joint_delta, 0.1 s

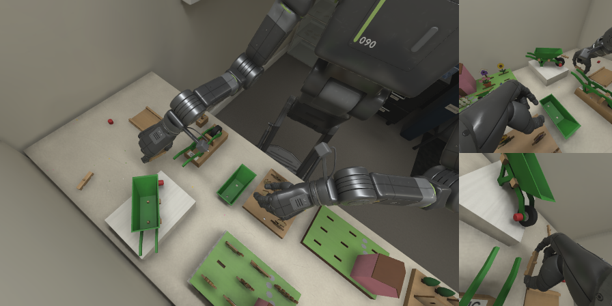R joints 6 15 9 98 -7 -73 11, 442 -423 836, -10 -24 -97, 93 -37 0, 36, tips 15 12 124, 15 82 125, 6 44 66, -10 40 59, -21 40 53. L joints 35 21 -58 101 42 -52 47, 406 -79 910, -23 -51 -83, -91 41 0, 13, tips 15 -27 124, 16 -67 126, 6 -43 75, -10 -40 66, -21 -39 60. Torso joints 394. Base. Camera 649 -136 1457, -47 -13 -87, -48 87 13

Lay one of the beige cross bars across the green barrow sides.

R471542502557600497416485t501512499i501488499m500500498r500501498l500500499 Lt500500500i500500500m500500500r500500500 B500500500
